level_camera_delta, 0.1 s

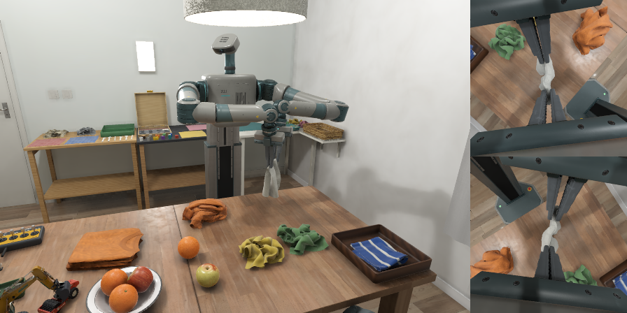R 166 465 1276, 8 98 20, 92 0 -39, 2. L 205 466 1363, -9 98 -19, -92 0 39, 10. Base. Camera 712, 0 32 95, 100 0 0

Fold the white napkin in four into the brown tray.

R495487497500519500498 L509487491500519500496 B500500500
